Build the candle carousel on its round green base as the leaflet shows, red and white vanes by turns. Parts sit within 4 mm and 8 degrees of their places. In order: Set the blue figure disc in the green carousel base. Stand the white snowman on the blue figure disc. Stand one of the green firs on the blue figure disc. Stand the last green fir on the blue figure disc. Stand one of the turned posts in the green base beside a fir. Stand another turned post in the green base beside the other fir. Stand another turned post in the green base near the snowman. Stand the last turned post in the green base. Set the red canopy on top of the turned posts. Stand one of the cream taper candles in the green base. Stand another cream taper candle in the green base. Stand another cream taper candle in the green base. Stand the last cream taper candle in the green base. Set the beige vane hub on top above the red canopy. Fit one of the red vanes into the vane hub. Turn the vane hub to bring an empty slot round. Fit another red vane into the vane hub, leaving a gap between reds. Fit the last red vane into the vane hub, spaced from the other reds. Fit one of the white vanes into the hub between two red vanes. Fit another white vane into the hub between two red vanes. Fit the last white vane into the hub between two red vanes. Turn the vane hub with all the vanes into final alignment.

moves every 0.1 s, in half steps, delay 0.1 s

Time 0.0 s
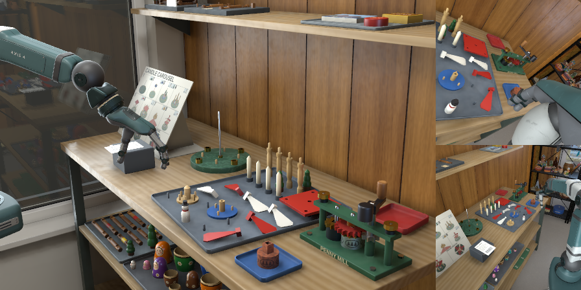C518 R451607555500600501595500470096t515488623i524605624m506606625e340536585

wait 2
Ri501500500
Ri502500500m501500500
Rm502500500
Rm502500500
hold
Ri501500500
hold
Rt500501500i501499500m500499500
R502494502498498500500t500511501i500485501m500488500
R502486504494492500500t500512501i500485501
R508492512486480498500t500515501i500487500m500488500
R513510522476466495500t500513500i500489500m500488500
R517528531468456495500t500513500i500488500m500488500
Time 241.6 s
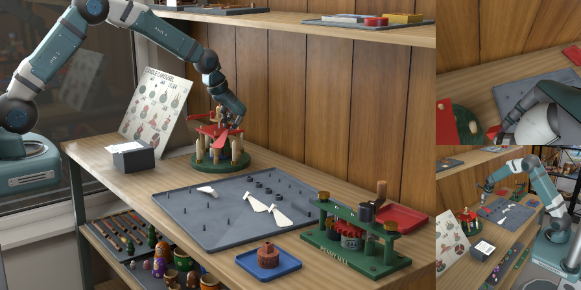C518 R506614656479590538592532477000t515535624i516557626m506544563e417518608

R494470552482438476500
R492470553481438475500
R491470551481440475500
R491470551481440473500
R491470551478440471500
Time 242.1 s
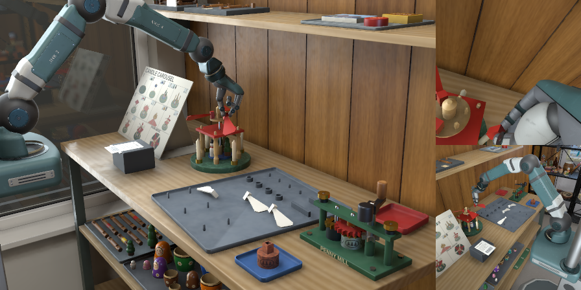C518 R505606667486598511596510527000t515535624i516557626m506544563e414517612

R489472552478442471500
R489472550480444471500
R490478547480448471500
R492490540481456475500
R493510525488472483500
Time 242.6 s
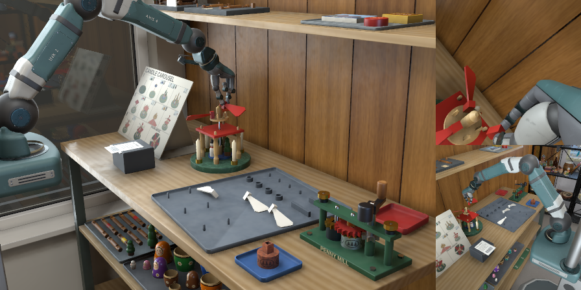C518 R504599679512599491572497570000t515535624i516557626m506544563e411516615

R495526512496488493500
R499522503
hold
R500502500500500500500
R498500501
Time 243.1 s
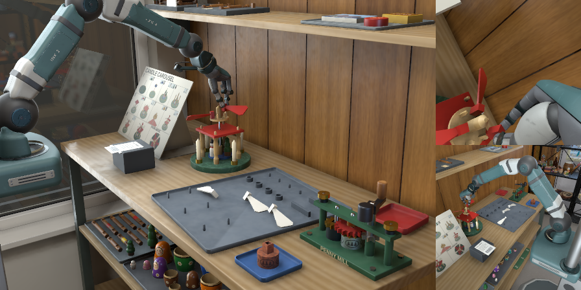C518 R504603681518598489565496576000t515535624i516557626m506544563e411517616

hold
R499504498499496496500
R499506498498494494500
R499506498
R500504500499498498500
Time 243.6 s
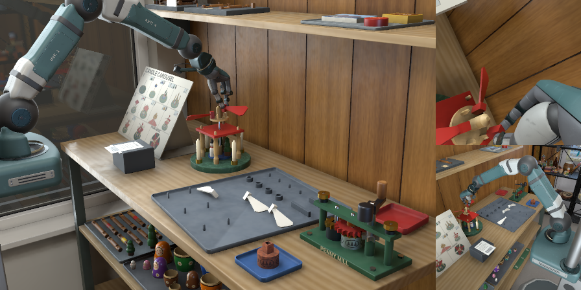C518 R503604681521597489563495578000t515535624i516557626m506544563e411517616

R500506500
R500506500
R500508500
R500510500
R500508500
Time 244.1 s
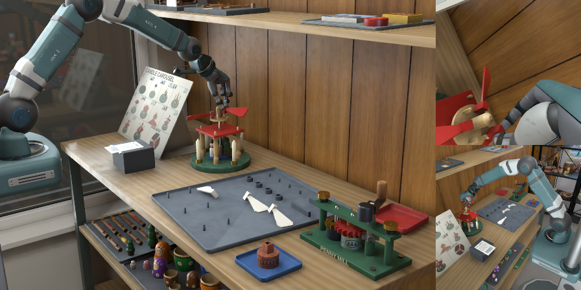C518 R503606681522597489562495578000t515535624i516557626m506544563e412517617

R500504500
hold
hold
R500508500
R502516499
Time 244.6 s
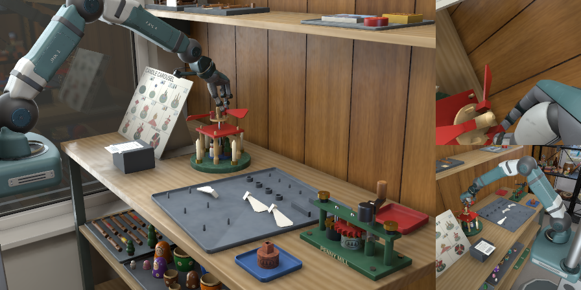C518 R503606681522597489562495578000t515535624i516557626m506544563e412518617

R501520497t503514495m500501499
R501516497
R500510500
hold
hold
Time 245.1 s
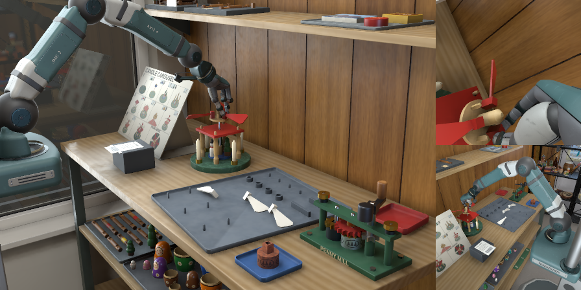C518 R504610681522597489562495578001t516535624i516557626m506545563e413519618

hold
Rt501507498i501493498
Rt501500500i500499500
R500500500t500498500i500502500
Rt500496500i499504500
Rt500495500i499507499m500500502
Rt499495500m500498507
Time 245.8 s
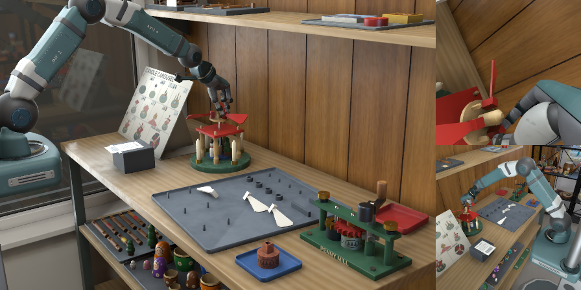C518 R504610681522597489562495578005t516532624i516560626m506545563e413519618

Rt500498500i500503500m500499505
Ri500501500m500499507
Rt500501500m500501504
hold
R500488500m500500502
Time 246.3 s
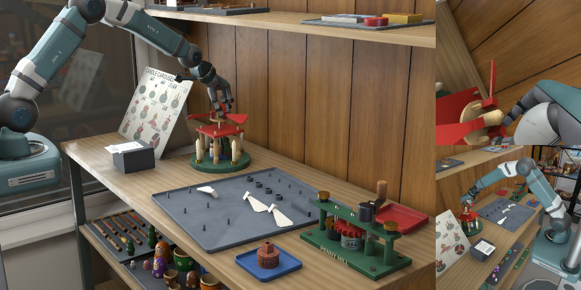C518 R504610681522597489562495578010t516529624i515564625m507544571e413519618

R500472500m500499503
R492458496499504504500m500500502
R482454489500508513500m500500502
R463464478500518527500
R443482466498532540500
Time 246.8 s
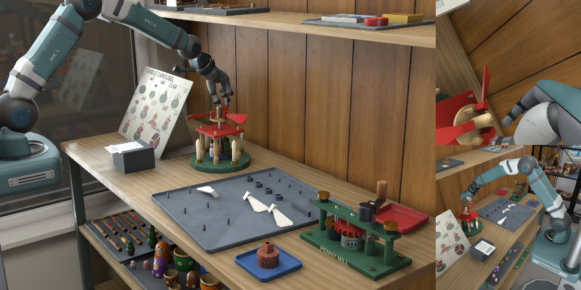C518 R501602680515598488565499576009t516530624i515564625m507544574e409515615

R433502463496538547500
R439514467495536542500
R457530478495524529500
R478544490496512514500
R486542509497500505500
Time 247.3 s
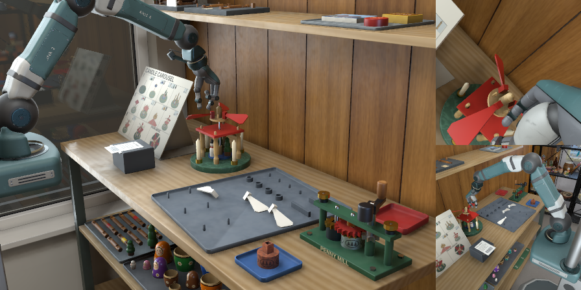C518 R485605672480597486580525555009t516530624i515564625m507544574e408514614

R478524530500492500500
R475506552500490500500
R480500568500488500500
R493502570500488500500
R505502559500492500500
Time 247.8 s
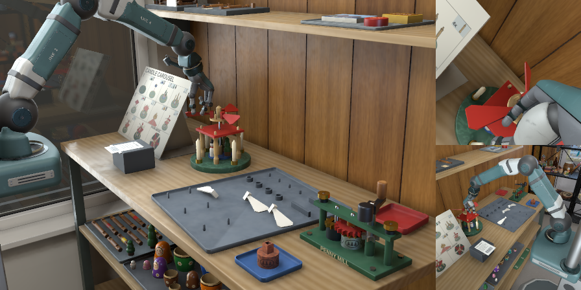C518 R481609683480597484575526561009t516530624i515564625m507544574e409518621

R506500538500496500500
hold
R501498504
hold
R500500500
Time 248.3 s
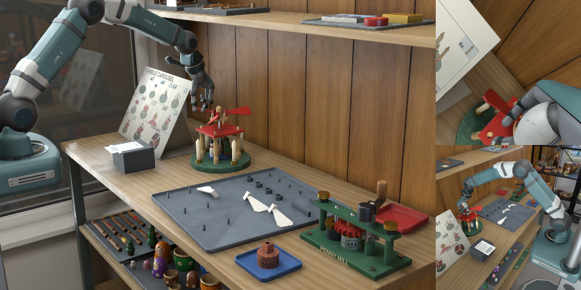C518 R482609690481597483573526563009t516530624i515564625m507544574e411520623

hold
R499488498
R498470494
R501446489
R505424482498502501500t500499500
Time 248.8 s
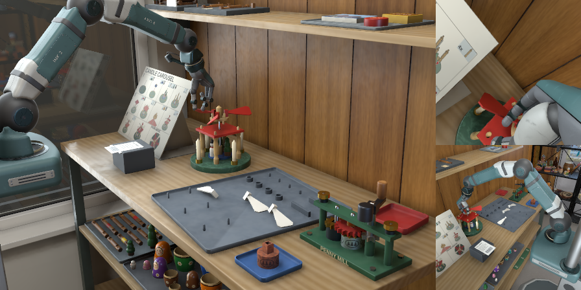C518 R482605689481597483573526563009t516530624i515564625m507544574e409518622

R518432458495504504500
R535460428491506505500
R548496402490506508500
R556520389488506508500
R557536385488508508500
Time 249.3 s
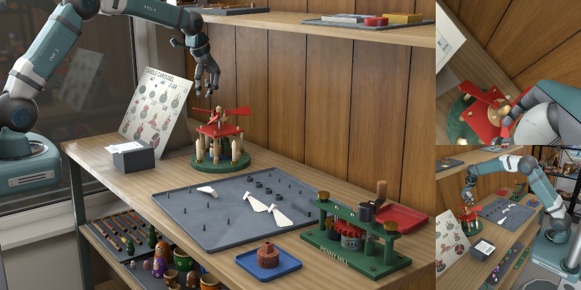C518 R489595672476595478575532558010t515529624i515564625m507544574e412517615

R557542385490508509500
R557544383490508509500
R559544384491508511500
R558544382491508511500
R557546385493506511500
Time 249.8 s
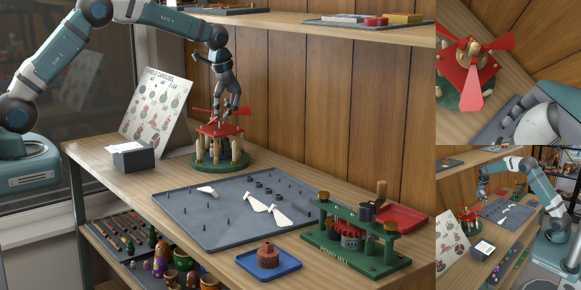C518 R504606643466590472575544549010t515529624i515564625m507544574e424523607

R554548388493506511500
R555556390495506512500
R552566395495506512500
R548578402497504509500
R539592418498504507500
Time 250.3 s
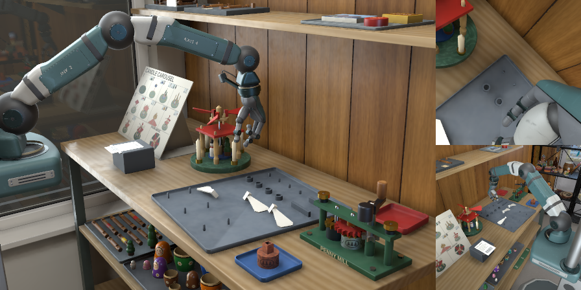C518 R517621614455584470573554542010t515529624i515564625m507544574e439539598

R528606438499502504500
R517596463499502504500
R508570485
R503538497
R500516500
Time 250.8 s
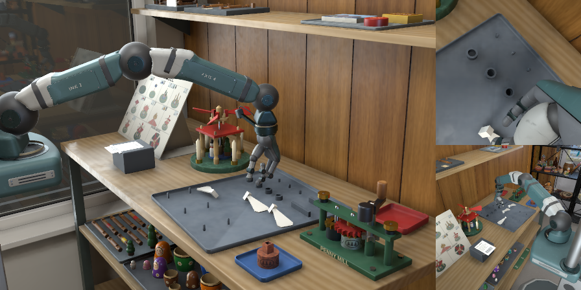C518 R523643603450582470571558540010t515529624i515564625m507544574e447554594

hold
hold
R500500500
R495510497
R490522495
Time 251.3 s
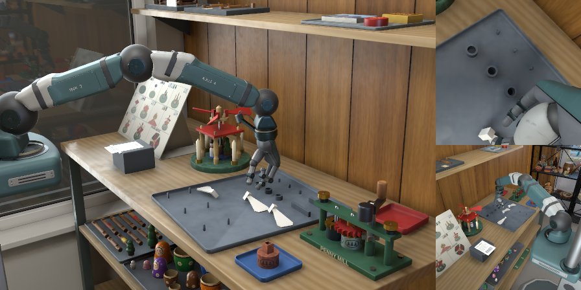C518 R522644602451582470571557540010t515529624i515564625m507544574e447554594

R484528495
R484526497
R489516497
R496506499
hold
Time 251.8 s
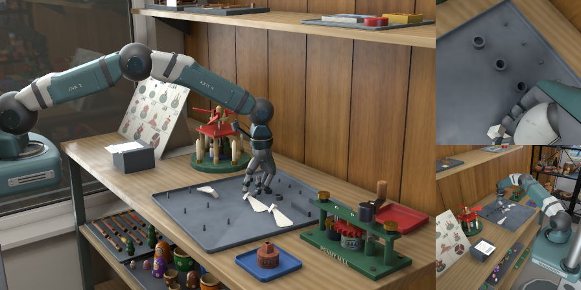C518 R519650602451582470571558540010t515529624i515564625m507544574e446553594

Rt499505500i500495500
hold
Rt500505500
Rt500504500i500495500
Rt500504500i500495500
Rt500501500i500498500
